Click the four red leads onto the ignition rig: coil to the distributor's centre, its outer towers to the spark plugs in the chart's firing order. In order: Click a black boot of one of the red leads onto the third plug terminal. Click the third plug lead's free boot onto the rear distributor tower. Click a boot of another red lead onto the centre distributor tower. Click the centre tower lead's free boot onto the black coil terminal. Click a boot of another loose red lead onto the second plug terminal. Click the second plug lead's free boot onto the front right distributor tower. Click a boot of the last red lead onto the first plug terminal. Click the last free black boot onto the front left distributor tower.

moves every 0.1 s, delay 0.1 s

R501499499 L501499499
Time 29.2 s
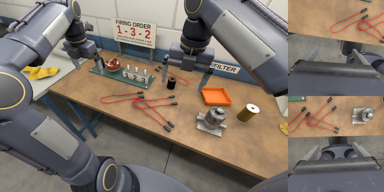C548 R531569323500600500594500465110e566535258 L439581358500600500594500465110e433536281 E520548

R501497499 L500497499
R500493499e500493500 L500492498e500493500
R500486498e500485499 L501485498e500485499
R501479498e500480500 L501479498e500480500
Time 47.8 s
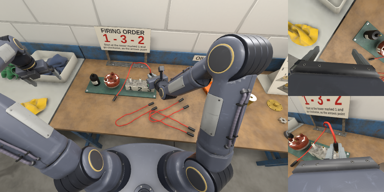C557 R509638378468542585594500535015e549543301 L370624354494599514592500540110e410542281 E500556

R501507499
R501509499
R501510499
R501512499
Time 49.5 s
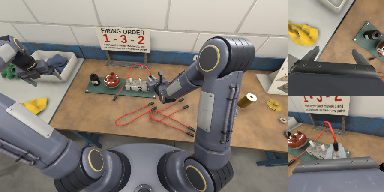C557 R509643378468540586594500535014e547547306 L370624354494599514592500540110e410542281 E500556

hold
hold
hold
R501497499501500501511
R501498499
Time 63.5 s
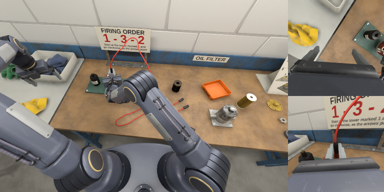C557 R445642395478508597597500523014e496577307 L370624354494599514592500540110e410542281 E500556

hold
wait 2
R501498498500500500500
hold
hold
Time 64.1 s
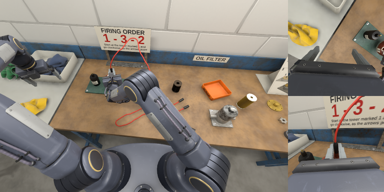C557 R445642395477509597597500523014e497575306 L370624354494599514592500540110e410542280 E500556

hold
R501498499501500500511
R501497499501500501500
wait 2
R501501499
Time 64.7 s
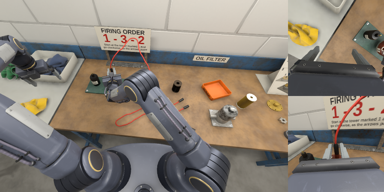C557 R445641395477508597597501523025e497575306 L370624354494599514592500540110e410542280 E500556

hold
hold
R502501499
hold
R501499498
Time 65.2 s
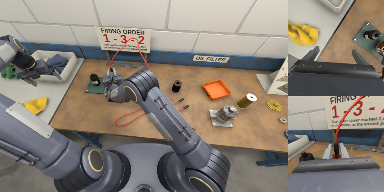C557 R445641395477508597597501523025e497576307 L370624354494599514592500540110e410542280 E500556

R501497496
R502496494
R504495490
R505493484
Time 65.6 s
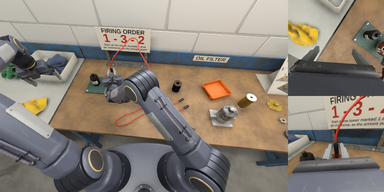C557 R445641394477509597597501523025e497575306 L370624354494599514592500540110e410542280 E500556

R506491477498501499500
R508489470493504499500
R509489466488506499500
R510489463482508498500
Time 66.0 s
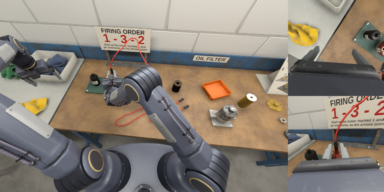C557 R448638385480513597598501520025e499567302 L370624354494599514592500540110e410542280 E500556

R512489460477509497500
R514490460473508497500
R517493462472505497511
R524498469472501497500
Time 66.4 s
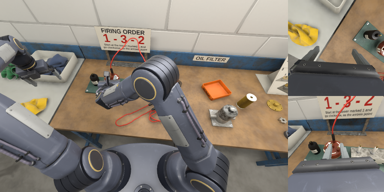C557 R452634371490538592599502510025e508552295 L370624354494599514592500540110e410542281 E500556

R531503477473497497500
R536506484474492497500
R538508488475487496500
R536508490477484495500
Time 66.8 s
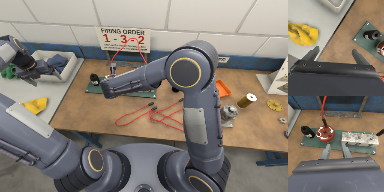C557 R464634358491575566599501512036e528543297 L370624354494599514592500540110e410542281 E500556

R534507491479481495500
R532507492481479494500
R530506492483478492500
R527506492485477492500
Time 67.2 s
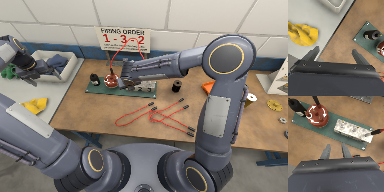C557 R478638355485592537592500538036e549545303 L370624354494599514592500540110e410542281 E500556

R525506493487476492500
R525506494488475491500
R523507494490475490500
R520509494492474489500e504517515
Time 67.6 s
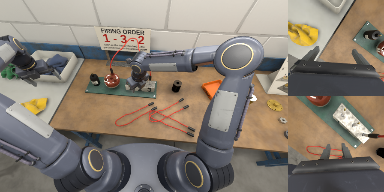C557 R489640352488598512574500567036e559551309 L370624354494599514592500540110e410542280 E500556

R518511494493474489500
R518512495494474488500
R517511495496475488500
R516512495497474488500
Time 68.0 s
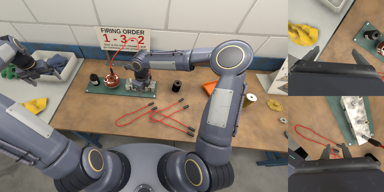C557 R497645350502600499543500590036e559557315 L370624354494599514592500540110e410542280 E500556

R517512496498473488500
R517512496499473488500
R516511496500474489500
R516512496501473489500
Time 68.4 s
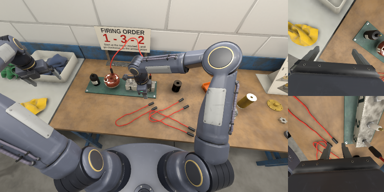C557 R504650348520598500506499600036e556559317 L370624354494599514592500540110e410542280 E500556

R515512496502474489500e495502502
R514513496503476490500e495503503
R512515497503479491500
R509516497502485494500
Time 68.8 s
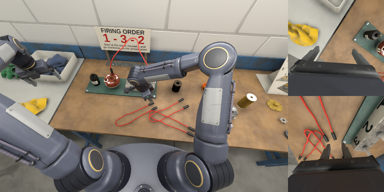C557 R510655347533594513468499595036e554560318 L370624354494599514592500540110e410542280 E500556

R505516498501491496500
R503513499
R501508499500499500500
hold
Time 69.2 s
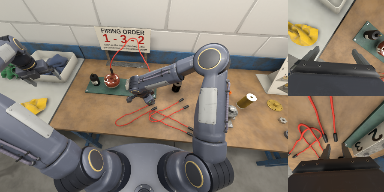C557 R512662346537591520454500589036e551562320 L370624354494599514592500540110e410542280 E500556

hold
hold
R500505499500500500500
R499511499
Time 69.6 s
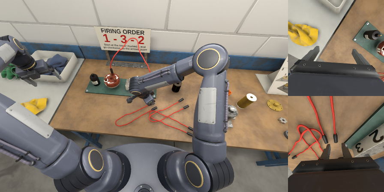C557 R512663346537591520453500588036e551563320 L370624354494599514592500540110e410542280 E500556

R499518499
R500520499
R500516499
R500508499
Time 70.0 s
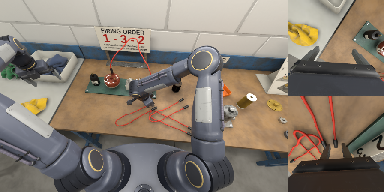C557 R511670346537591519453500588036e549566323 L370624354494599514592500540110e410542280 E500556

R501503499
hold
hold
R501499499500500499464
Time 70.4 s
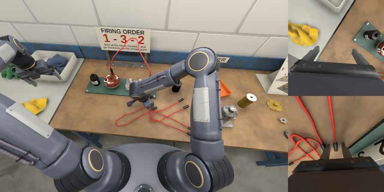C557 R511672346537591520453500588036e548568323 L370624354494599514592500540110e410542280 E500556

hold
hold
R501500499
hold
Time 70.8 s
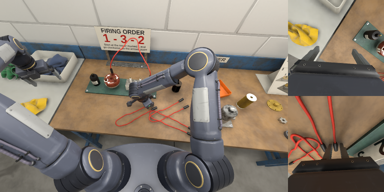C557 R511672346538591519453500588025e547568323 L370624354494599514592500540110e410542280 E500556

hold
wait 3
R501496499
R501491499500500501500
R501482499499500503500e514492495
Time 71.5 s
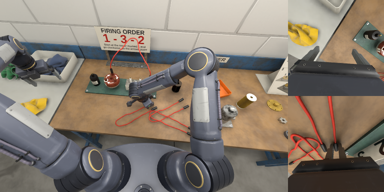C557 R511672346538591519453500588015e547568323 L370624354494599514592500540110e410542280 E500556

R501474499497500506500
R501466499494500512500
R500461499491500517500
R500458499489500522500
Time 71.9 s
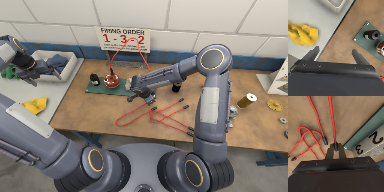C557 R511662346529595515453500588015e557562319 L370624354494599514592500540110e410542280 E500556

R500458499487500525500
R500459499486500525500e549503484
R500461499486500525500
R500461499487500525500
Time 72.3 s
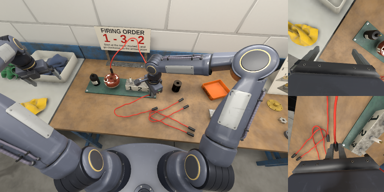C557 R510644346495600498453500588015e578559311 L370624354494599514592500540110e410542280 E500556

R500461499487500525500
R500460499486500525500
R500460499486500526500
R499461498486500526500e524526501
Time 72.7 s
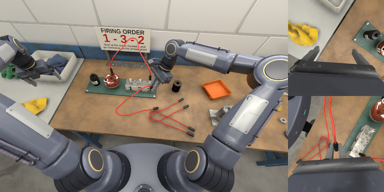C557 R510627346460589479453500588015e592564306 L370624354494599514592500540110e410542280 E500556

R499461498486500525500e520527503
R500459498486500524500e516526504
R499457498488500522500e512522504
R497453499490500518500
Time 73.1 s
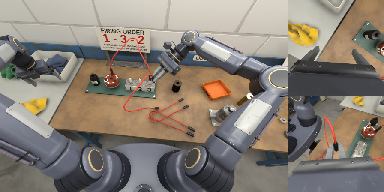C557 R510612346434567466454500589015e601574306 L370624354494599514592500540110e409542280 E500556

R493450500492500514500
R484454501496502508500
R475460501498506504500
R466470502499512501500
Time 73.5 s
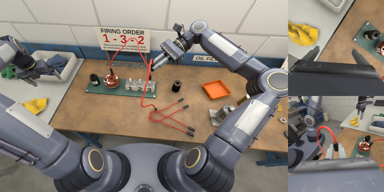C557 R506590346420543459455500589015e600575308 L370624354494599514592500540110e409542280 E500556

R460480504500517500500
R456491505500523500500
R457498506500526500500
R460501506500528500500
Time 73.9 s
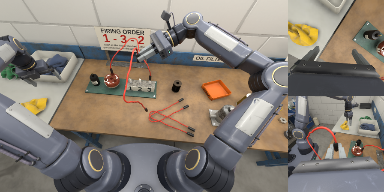C557 R492581348413542474472500596015e596566305 L370624354494599514592500540110e410542280 E500556

R463503505501528500500
R470509505501528500500
R476515505500529500500
R485520505500527500500
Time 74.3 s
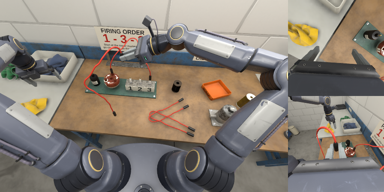C557 R474582351411542515516500599015e590553297 L370624354494599514592500540110e410542280 E500556

R492524505501525500500
R495524505501522500500
R496521504500517500500
R496519504500514500500
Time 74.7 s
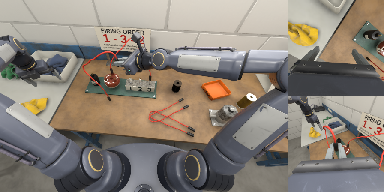C557 R468592354421542546550500586015e576539287 L370624354494599514592500540110e410542281 E500556

R496519505500513500500
R492524508500515500500
R486534513500518500500
R479542518501520499500
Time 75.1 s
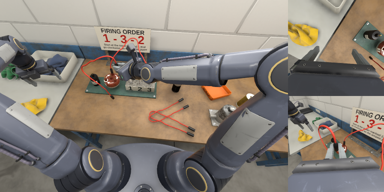C557 R465601357432542560567501574015e558533282 L370624354494599514592500540110e410542281 E500556

R475544522501520499500
R472543525500520499500
R470541528500519500500
R472535528500516500500
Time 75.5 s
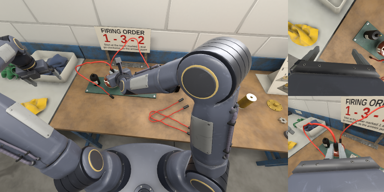C557 R455619366453542578586500552015e524538285 L370624354494599514592500540110e410542281 E500556

R479529528500512500500
R487524526500508500500
R495520524500504500500
R500514518
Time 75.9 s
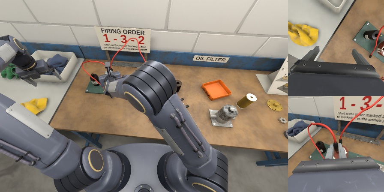C557 R446632379469542585594500535015e501552287 L370624354494599514592500540110e410542280 E500556

R502509512
R502504506
hold
hold
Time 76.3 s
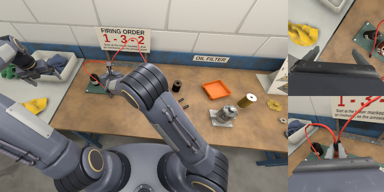C557 R445636385469542586594500534015e499556291 L370624354494599514592500540110e410542280 E500556

hold
R500502499
R499504498501501501500
R498507498
R498508498501500501500
